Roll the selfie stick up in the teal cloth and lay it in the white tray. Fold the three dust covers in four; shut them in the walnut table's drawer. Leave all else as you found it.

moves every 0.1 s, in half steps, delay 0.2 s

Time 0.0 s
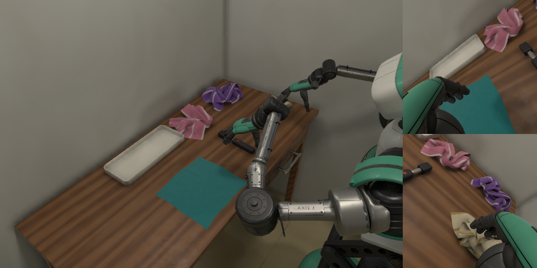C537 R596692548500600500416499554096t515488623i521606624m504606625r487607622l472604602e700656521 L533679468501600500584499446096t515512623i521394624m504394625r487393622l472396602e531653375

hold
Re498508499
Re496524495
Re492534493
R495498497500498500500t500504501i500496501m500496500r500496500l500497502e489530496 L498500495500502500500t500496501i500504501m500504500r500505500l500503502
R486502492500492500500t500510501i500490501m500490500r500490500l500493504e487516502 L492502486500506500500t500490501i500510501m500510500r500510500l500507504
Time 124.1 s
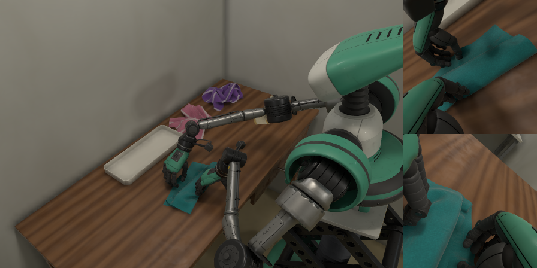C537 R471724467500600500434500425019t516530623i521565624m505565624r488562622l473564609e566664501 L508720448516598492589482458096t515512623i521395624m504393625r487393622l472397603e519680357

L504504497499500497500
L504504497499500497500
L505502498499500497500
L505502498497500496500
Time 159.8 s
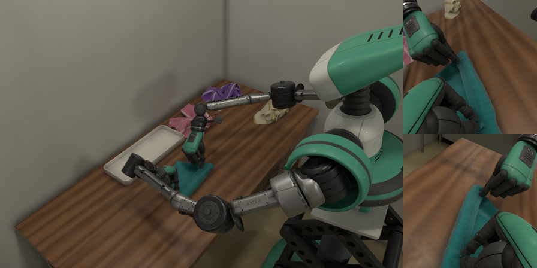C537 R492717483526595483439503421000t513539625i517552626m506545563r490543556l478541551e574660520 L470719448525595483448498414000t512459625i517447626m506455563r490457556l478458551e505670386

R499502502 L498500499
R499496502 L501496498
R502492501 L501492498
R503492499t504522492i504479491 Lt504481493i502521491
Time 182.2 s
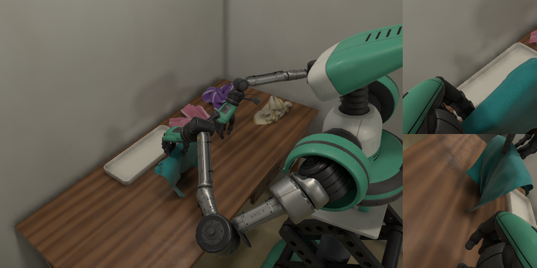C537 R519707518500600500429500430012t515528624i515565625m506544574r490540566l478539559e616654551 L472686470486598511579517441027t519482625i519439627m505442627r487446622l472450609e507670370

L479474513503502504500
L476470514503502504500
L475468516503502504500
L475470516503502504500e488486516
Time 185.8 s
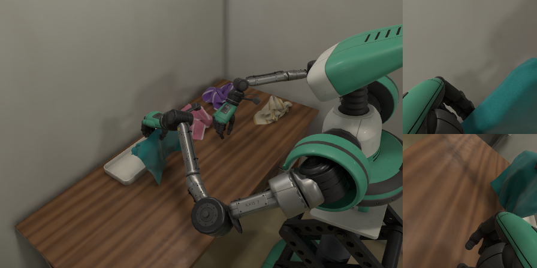C537 R519707518500600500429500430012t515528624i515565625m506544574r490540566l478539559e616654551 L451680486475594522571533438027t519482625i519439627m505442627r487446622l472450609e504669383

L529528482
L536524477498500499500
L541522472e509502464
L541520472497500496500
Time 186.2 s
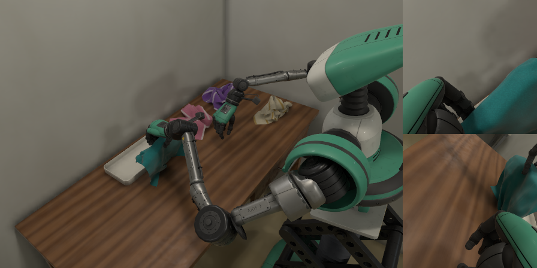C537 R519707518500600500429500430012t515528624i515565625m506544574r490540566l478539559e616654551 L457688483475594522571533438027t519482625i519439627m505442627r487446622l472450609e507673377

L539520471
L538524473497502496500
L537526475496502495500
L536530477496500495500
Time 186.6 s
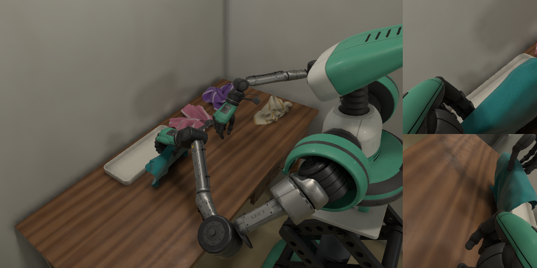C537 R519707518500600500429500430012t515528624i515565625m506544574r490540566l478539559e616654551 L464692477476595521571531438027t519482625i519439627m505442627r487446622l472450609e508673371

L534532476496500495500
L533532477496500495500
L533532477496500495500
L533532477497500496500
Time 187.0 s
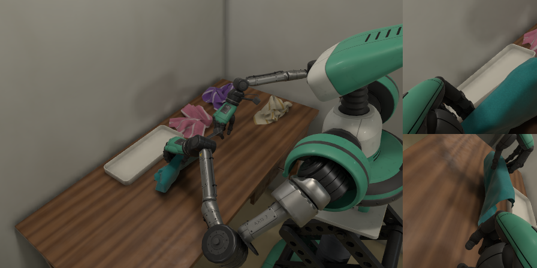C537 R519707518500600500429500430012t515528624i515565625m506544574r490540566l478539559e616654551 L473700471480596517572527436027t519482625i519439627m505442627r487446622l472450609e512675363

L534532476496500495500
L534532476496500495500
L533532477496500495500
L533534477496500495500
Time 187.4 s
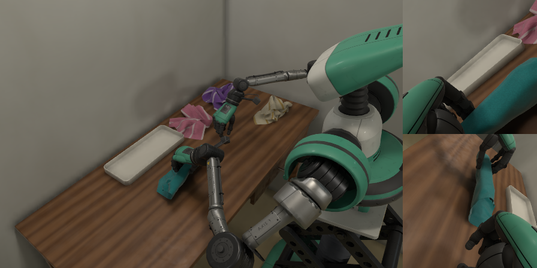C537 R519707518500600500429500430012t515528624i515565625m506544574r490540566l478539559e616654551 L479707466482597515573523436027t519482625i519439627m505442627r487446622l472450609e514675359

L532534476496500495500e509494480
L532534479495500493500
L530532480494500494500
L527530481496500495500
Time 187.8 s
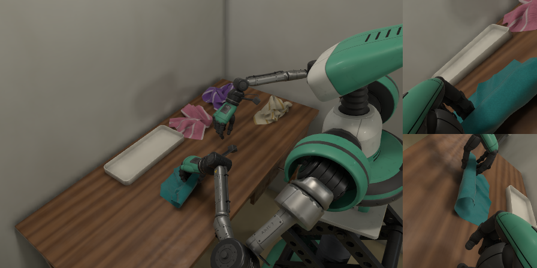C537 R519707518500600500429500430012t515528624i515565625m506544574r490540566l478539559e616654551 L487714461486598512574519435027t519482625i519439627m505442627r487446622l472450609e517675354

L522524485497500496500
L515516490
L507506495498500499500
hold
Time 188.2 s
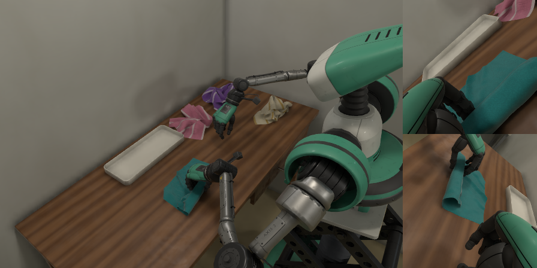C537 R519707518500600500429500430012t515528624i515565625m506544574r490540566l478539559e616654551 L492720458489599510574515435027t519482625i519439627m505442627r487446622l472450609e519675351

hold
L500500500
hold
hold
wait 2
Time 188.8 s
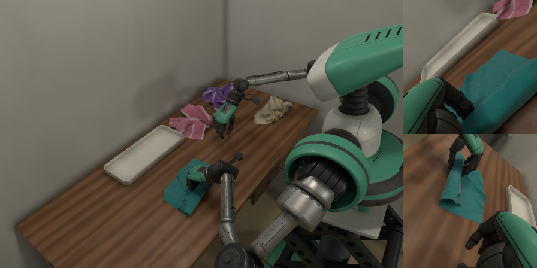C537 R519707518500600500429500430012t515528624i515565625m506544574r490540566l478539559e616654551 L493721457489599509574514435027t519482625i519439627m505442627r487446622l472450609e519675351

L501502498499500497500
L503504499
L503506499498500495500
L504510497497500494500
L504510497
L504512497497500496500
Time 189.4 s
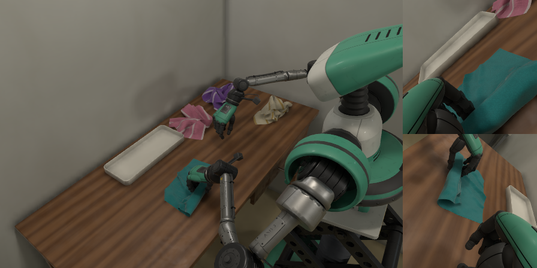C537 R519707518500600500429500430012t515528624i515565625m506544574r490540566l478539559e616654551 L493722457491599508575512435027t519482625i519439627m505442627r487446622l472450609e519675351

Lm500513494
hold
hold
hold
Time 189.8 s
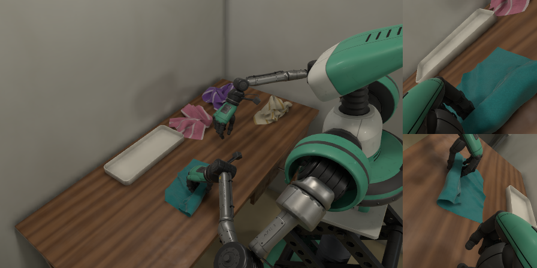C537 R519707518500600500429500430012t515528624i515565625m506544574r490540566l478539559e616654551 L493722457494600506575509434027t520482625i519439627m504442627r487446622l472450609e519675352

hold
L500500500
L500500500500500500500
hold
hold
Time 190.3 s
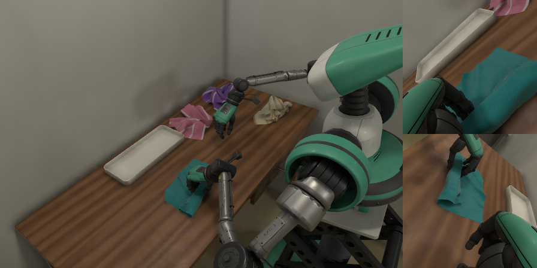C537 R519707518500600500429500430012t515528624i515565625m506544574r490540566l478539559e616654551 L493722457494600506575508434027t520482625i519439627m503442627r487446622l472450609e518675352

hold
L500498500
hold
hold
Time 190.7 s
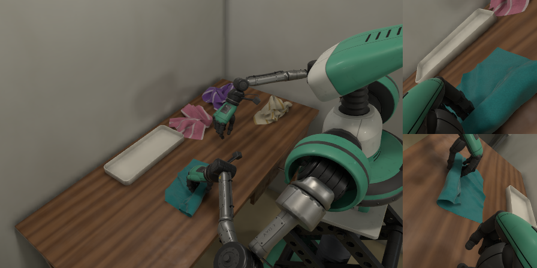C537 R519707518500600500429500430012t515528624i515565625m506544574r490540566l478539559e616654551 L493722457494600506575509434027t520482625i519439627m503442627r487446622l472450609e519675352

hold
L500500500t498463490r501504499
Lt498471493i501513495m501505496r500497500l498494501
Lt496489498i501495499m500492498r499484501l498481502
Lt496503499i502484499m500477500r500477500l499473501
Lt496507499i501485498m500482499r501482499
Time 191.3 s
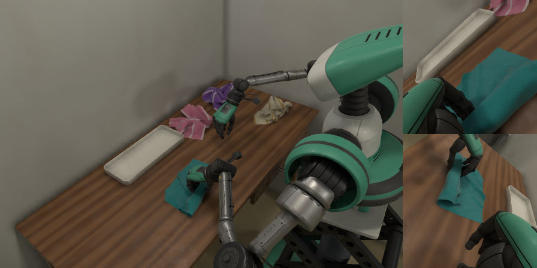C537 R519707518500600500429500430012t515528624i515565625m506544574r490540566l478539559e616654551 L493722457494600506575509434027t520482625i519438627m504442627r487446622l472449610e519675352

Lt498510499i501485498m501486498r502489499l501489499
Lt499505500i500494499m500496498r501493499l502492498
Li500498500m500499500
hold
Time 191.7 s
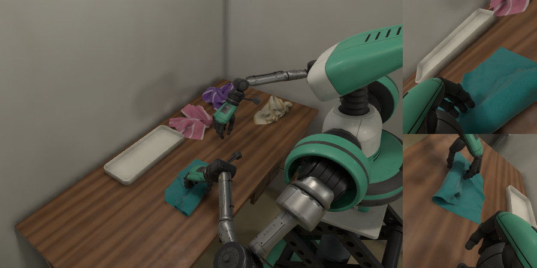C537 R519707518500600500429500430012t515528624i515565625m506544574r490540566l478539559e616654551 L493722457494600506575509434050t515485624i521421625m504421626r487424622l471423611e519675352

hold
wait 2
R497500498t500495500i500505500 L501496498
R491500495498498499500t500494500i500507500 L502492497
R487500490 L502478497
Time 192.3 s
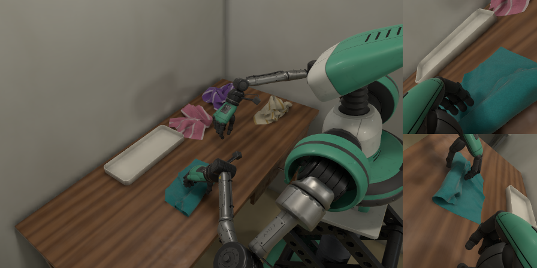C537 R519707518500600500429500430012t515528624i515565625m506544574r490540566l478539559e616654551 L493722457494600506575509434053t515487624i521419625m504420626r488419621l472417609e519675352

R484500488500498500500t500497500 L501466498
R478500486500496500500 L497462501500504500500
R476502486 L493466501498508499500
R472502484498496499500 L486476501498516499500
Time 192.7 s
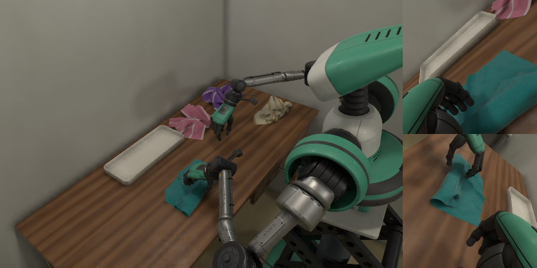C537 R516708516500600500430500429021t515522624i515572625m506544574r490540566l478539559e613654550 L493717456494600507575509434053t515487624i521419625m504420626r488419621l472417609e518674351

R470502483498496499500 L477486501497524496500
R471502482500496500500 L470494499497530496500
R470502483500496500500 L470496499499534497500
R470502483501496498500 L469496498499534497500
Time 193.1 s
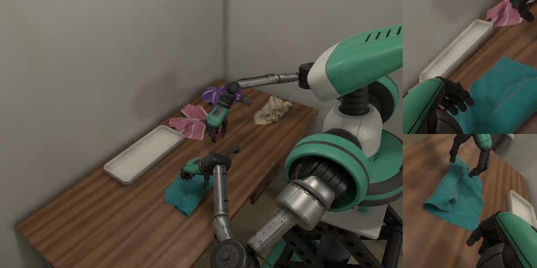C537 R509708513501600499432500426022t515521624i515572625m506544574r490540566l478539559e604656546 L490712457496600505565507424053t515487624i521419625m504420626r488419621l472417609e516669350

R471502482498496499500 L468496500497532496500
R471502482498496499500 L467498502497532496500
R470502483500496500500 L469498503497534496500
R470502483500496500500 L469498501497534496500
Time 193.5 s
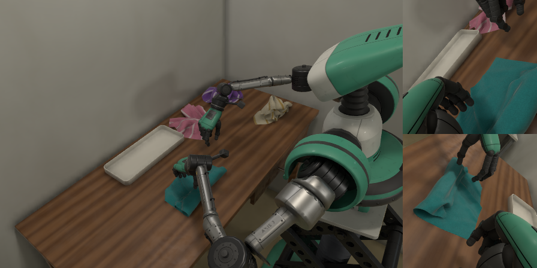C537 R503709509502600498435500424022t515521624i515572625m506544574r490540566l478539559e596657542 L483712457500600504544504410053t515487624i521419625m504420626r488419621l472417609e514666351

R471502482500496500500 L470498499499534497500
R471502482500494500500e465494476 L469498501499534497500
R470500483e465492476 L468498500497534498500
R470500483498496499500 L469498501497534498500
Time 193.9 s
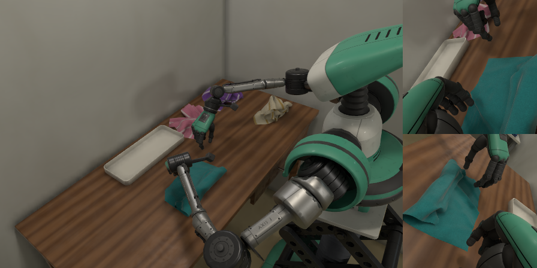C537 R497710506503600498437500422022t515521624i515572625m506544574r490540566l478539559e591657539 L477712457504600503523502403053t515487624i521419625m504420626r488419621l472417609e512667355

R471504482498496499500 L469498501497532496500
R473502483500496500500 L469498501499532497500
R477502485500496500500 L469498501498534499500
R479500488 L469498501497534498500
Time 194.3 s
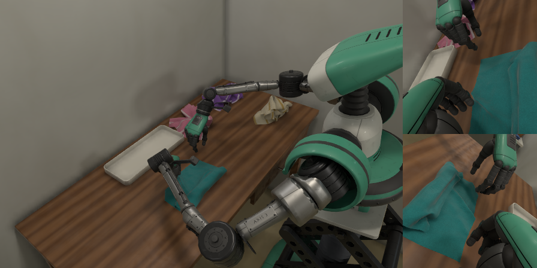C537 R490710502504600497440500420022t515521624i515572625m506544574r490540566l478539559e583656533 L470711457507600499498500400053t515487624i521419625m504420626r488419621l472417609e508668363

R483500490500498500500 L471498502497532498500
R488500493 L476498502498528499500
R491500495500498500500 L479498500498524499500
L487498499498516499500
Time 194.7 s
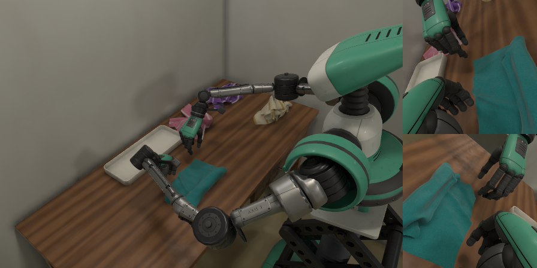C537 R485711499504600497442500419022t515521624i515572625m506544574r490540566l478539559e577656526 L463711457508600496470498405053t515487624i521419625m504420626r488419621l472417609e504667378

R499498497 L493498501
L498498499500502500500
hold
hold
